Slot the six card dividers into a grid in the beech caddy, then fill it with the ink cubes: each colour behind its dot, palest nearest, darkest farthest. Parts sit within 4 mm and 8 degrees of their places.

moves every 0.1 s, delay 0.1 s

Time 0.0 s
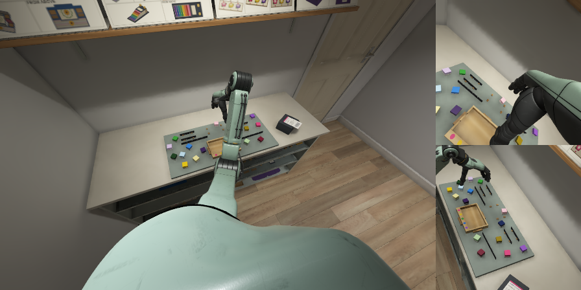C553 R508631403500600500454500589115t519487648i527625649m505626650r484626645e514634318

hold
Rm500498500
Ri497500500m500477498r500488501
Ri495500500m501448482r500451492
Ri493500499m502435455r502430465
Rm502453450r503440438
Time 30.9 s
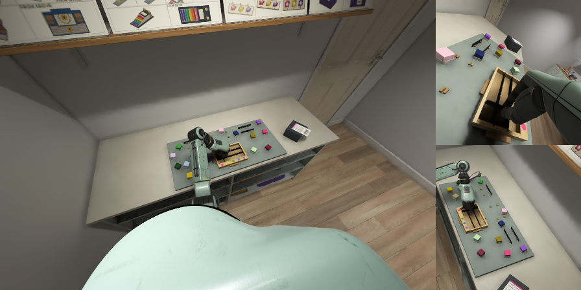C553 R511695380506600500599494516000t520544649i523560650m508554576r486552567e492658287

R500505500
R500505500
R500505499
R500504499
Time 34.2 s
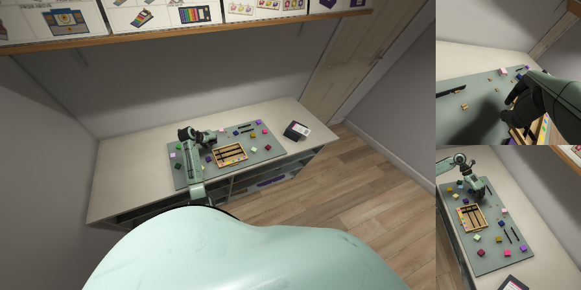C553 R488688394505600505567493573006t519539648i521574650m508552590r486548580e488659285

R479500513501481500500
R478500513501482500500
R478501514501482500500
R479501514501482501500
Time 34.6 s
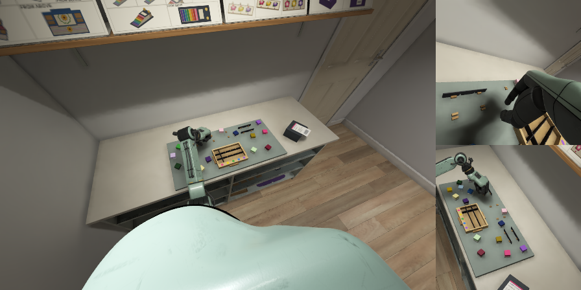C553 R478689400505600507544491589006t519539648i521574650m508552590r486548580e487658286

R479500513501481501500
R479500513501481500500
R479500513501482500500
R479500513501482501500
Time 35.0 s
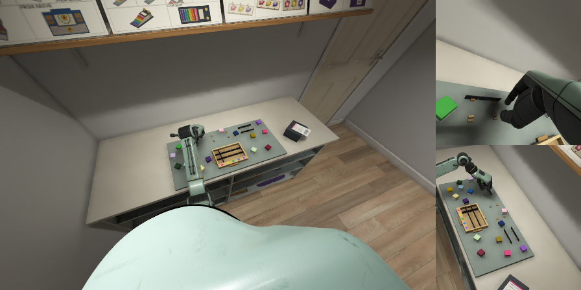C553 R469689406503600509517491598006t519539648i521574650m508552590r486548580e487657289

R480501513501482501500
R482500512501484500500
R487501508501487500500
R492503505501490501500
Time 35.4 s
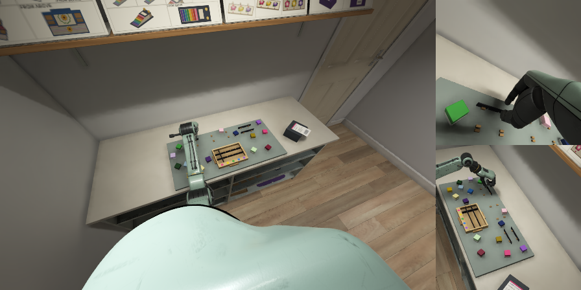C553 R460689411501599510491490599006t519539648i521574650m508552590r486548580e486654293

R495507504500495501500
R496510502
hold
R499502500
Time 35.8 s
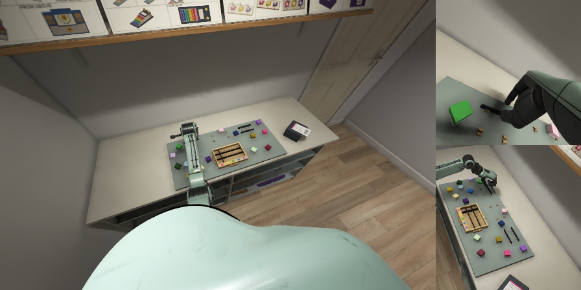C553 R458692412499599510484490598006t519539648i521574650m508552590r486548580e487653295

R500500500
hold
R500501500
R500506500500499500500
R500512500501499500500
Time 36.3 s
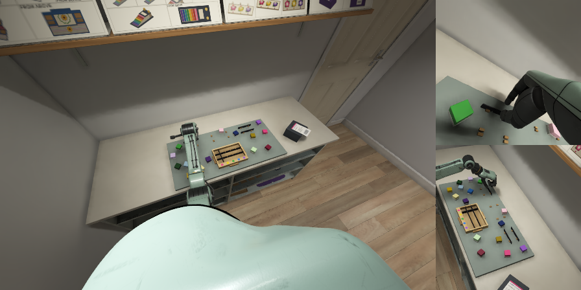C553 R458693413499599510484490598006t519539648i521574650m508552590r486548580e487653295

R501514499
R500513499t500501500i500498500
R500510500t500504500i500495500
R500508500i500495500
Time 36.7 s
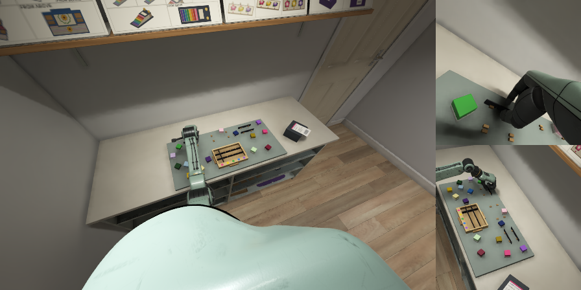C553 R458699412499599511484489598005t520539648i521573650m508552590r486548580e487654294

R500504500t500504500i501494500
Rt500504500i501494500
Rt500504500i501494500
Rt500504500
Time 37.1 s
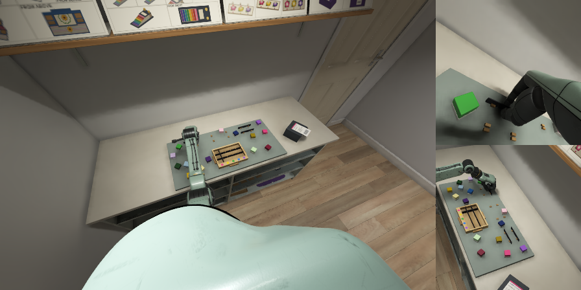C553 R458700413499599511484489598000t520543649i522566651m508552590r486548580e487654294

Rt500505500
Rt500505500
Rt500503499i500496499
Rt500505497i501491497m500500497r500500498
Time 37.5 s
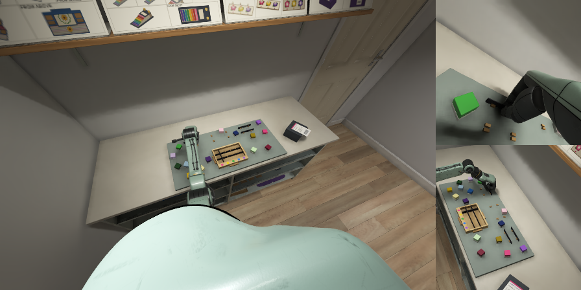C553 R458700413499599511484489598000t520546649i522564651m508552590r486548580e487654294

R500497501t501507497i502489497m500499496r500500496
R500492500
R500485500t501508498m500500496r500500496
R501481499i501493498m500500496r500500497
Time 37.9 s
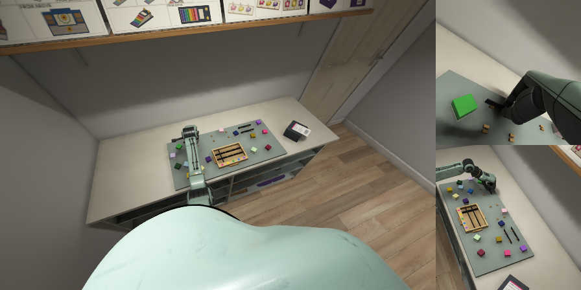C553 R458698412499599511484489598000t520545649i523561650m508551586r487548576e487654294

R503480499500501500500m500500496r500500497
R506484497500503500500i500495498m500500496r500501497
R509489496500506500500
R512494494499510500500i501492497m500500496r500501497
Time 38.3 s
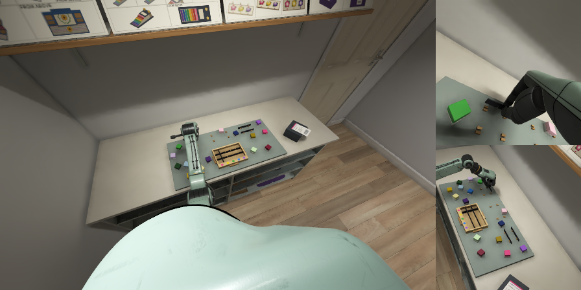C553 R460690411499599512487488598000t519546649i522562650m508552581r486549572e487654294

R517497491499515500500
R521500489500517500500m500501497r500501497
R524501488500518500500
R525500488500518500500
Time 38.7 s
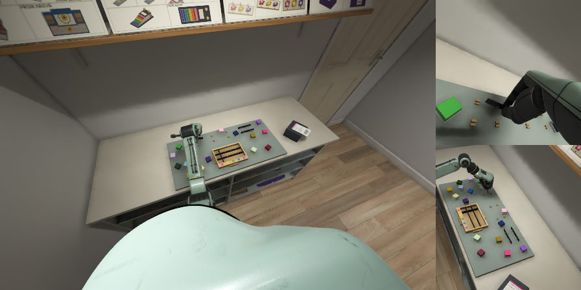C553 R468689408501599511510489599000t519546649i522562650m508552577r486550569e488656290

R524501488500518499500m500501499r500502499
R524501489499518499500
R524501488499519499500
R525500488500519499500
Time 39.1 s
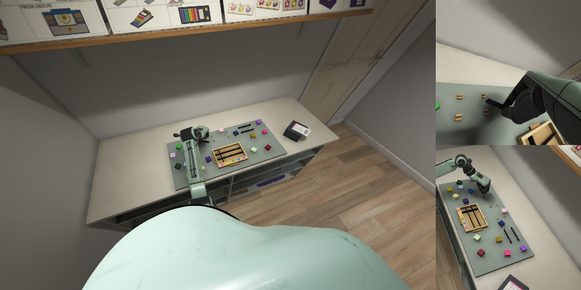C553 R479689402504599510537489592000t519546649i522562650m508554576r486552567e489658286

R524500488500518500500
R524500489499518500500
R525500489499518499500
R525501489499518499500
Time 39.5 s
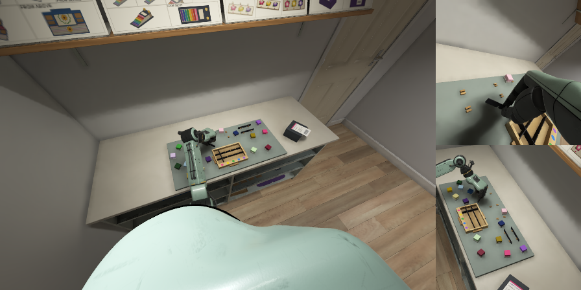C553 R490689397506599509561489578000t519546649i522562650m508554576r486552567e489659285

R524501488499519499500
R524500488500519500500
R524500489500518500500
R525500489499518499500
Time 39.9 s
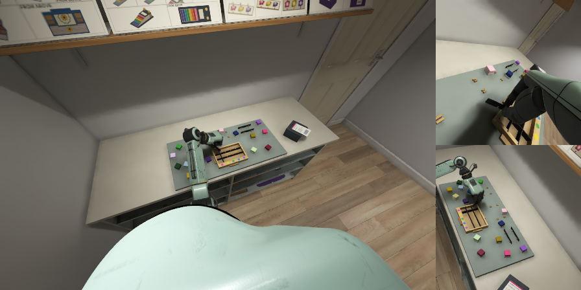C553 R501689391508599507581489558000t519546649i522562650m508554576r486552567e490659285

R525500489499518499500
R524500489499518500500
R523500489499517500500
R521500490500516499500
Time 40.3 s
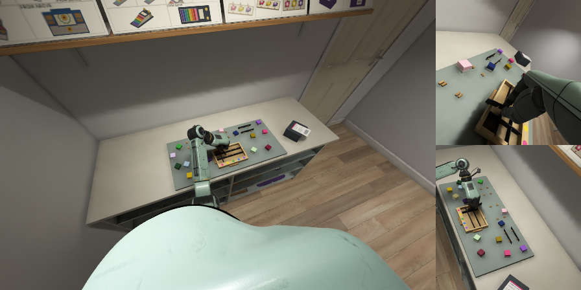C553 R512689386510599504594490534000t519546649i522562650m508554576r486552567e492658287

R516502492500513499500
R510504495499509500500
R506506497499505500500
R504508498
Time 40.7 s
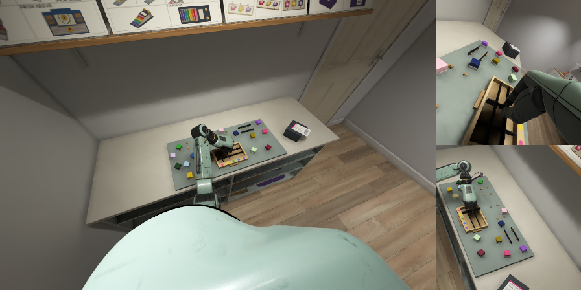C553 R518690383510599502598490517000t519546649i522562650m508554576r486552567e493657290

R502507499
hold
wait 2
R500500500
R502502499500499501500
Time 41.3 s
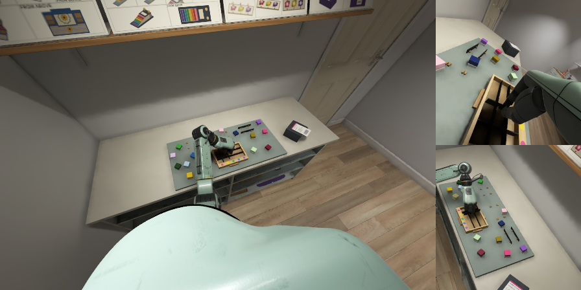C553 R519693383511599501598489516000t519546649i522562650m508554576r486552567e493657289

R502504499
R501504499
R500505500
R500505500
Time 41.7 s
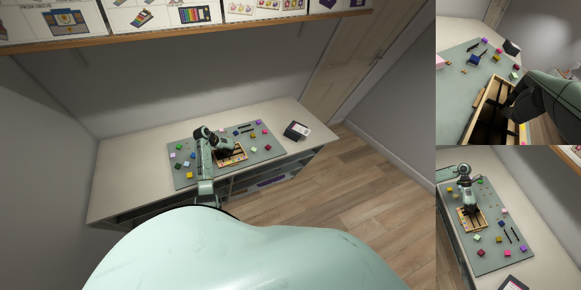C553 R519694383510600501598490517000t519546649i522562650m508554576r486552567e494658289

R500505500
R500505500
R500505500
R500505500
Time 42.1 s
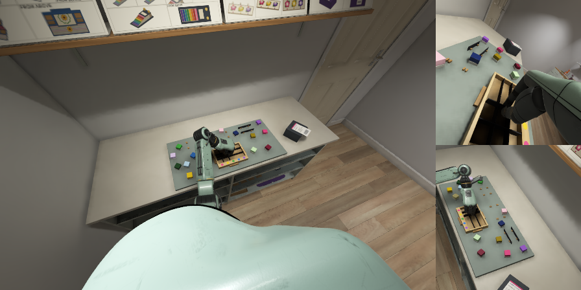C553 R520696383510600501598490517000t519546649i522562650m508554576r486552567e494658288

R500505499
R500505499
R500504500
hold
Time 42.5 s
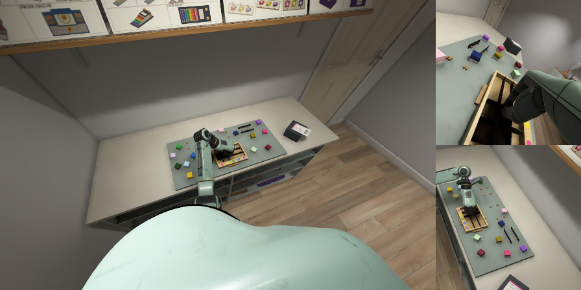C553 R520698382510600501598490517000t519546649i522562650m508554576r486552567e494658288

hold
hold
R500498500t501504499i501496499
R500497500t501500500i500499500
Rt500499500i500501500
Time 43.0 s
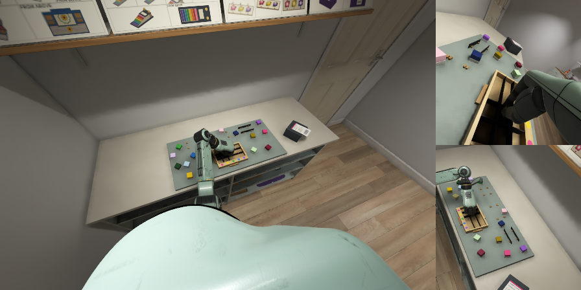C553 R520699383510600501598490517000t519546649i522563650m508554576r486552567e494658288

Rt500499500
Rt500499500i500501500
Ri499504500
Rt500497499i499509499m500500501r500500501
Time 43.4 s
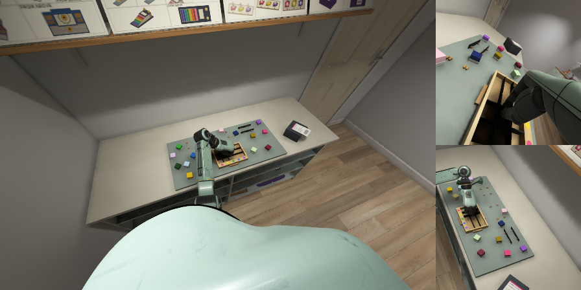C553 R520698383510600501598490517000t519543649i523561650m508554576r486552567e494658288

R500499500t500496499i498515499m500499506r500498505
R500491500i499511499m500500507r500499506
R500482500t500499500i499505500m500499509r500499506
R502479501500499501500t500502500i500498501r500499506
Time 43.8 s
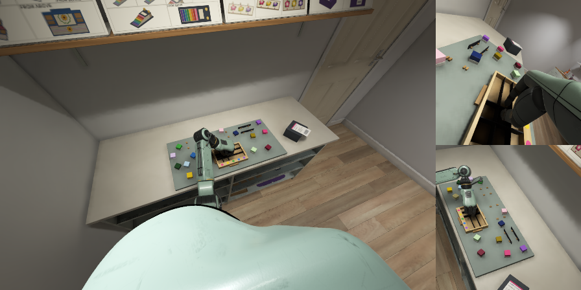C553 R520697383510600501598490517004t519540648i521573649m508553581r487551572e494658288

R505481503500498501500m500500506r500498505
R507486504500495500500m500500503r500498504
R509492506500491499500t501498500i500502500m499500503r500499503
R514497508500486500500t500497500
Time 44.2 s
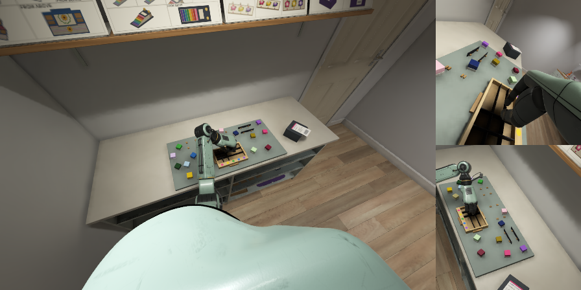C553 R521689384509600502597491521002t519541648i521571650m508553588r487549578e495657289

R519498511500483500500
R521499512500482500500
R522498513501481500500
R522498513501481500500
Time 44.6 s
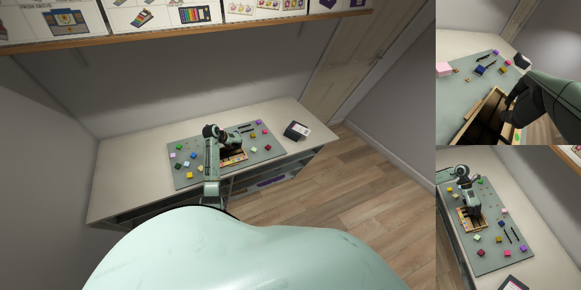C553 R529687388508600503589491544005t519538648i521573650m507552590r487548580e499658287

R522498512501481500500
R523498513501481500500
R523499513501481499500
R522499513501481500500
